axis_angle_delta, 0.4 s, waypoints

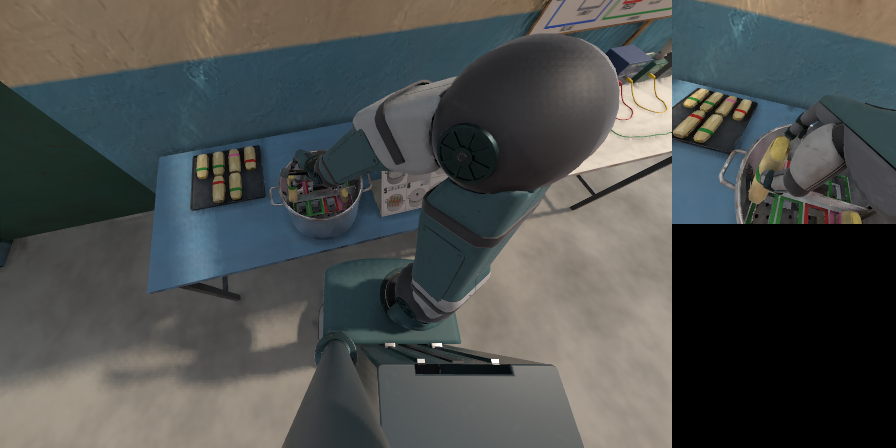R 411 307 321, -3 50 -87, 100 6 0, 24, tips 15 20 124, 15 74 125, 6 44 66. Base. Head 0 66. Camera -1 173 890, 41 0 -91, 0 -100 0

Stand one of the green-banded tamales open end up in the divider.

position: 0.1 -0.1 -6.6; rotation: -0.73 -0.09 0.67 11.2; gripper: 1.0; thumb: 0.1 0.5 -0.1; index: 0.1 -0.6 -0.1; middle: 0.0 0.0 0.0
base: 0.0 0.0 0.0
